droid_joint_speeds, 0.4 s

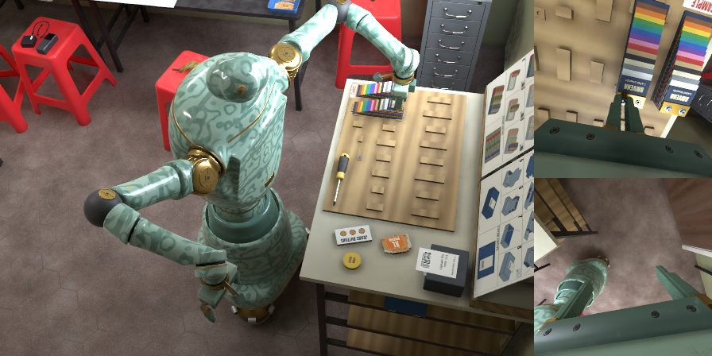R joints 36 126 -32 124 141 -84 36, 317 -474 228, 0 0 -100, 0 -100 0, 110. L joints 81 89 -82 108 114 -94 65, 401 483 80, 0 0 -100, -28 96 0, 8. Torso joints 257. Base. Camera 871 -901 1701, -36 45 -82, 85 51 -9

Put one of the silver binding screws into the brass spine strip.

[0.00, 0.00, 0.00, 0.00, 0.00, 0.00, 0.00, 0.00, 0.03, -0.01, 0.03, -0.03, 0.05, -0.07, 0.02, 1.00, 0.000, 0.000, 0.000, 0.000]
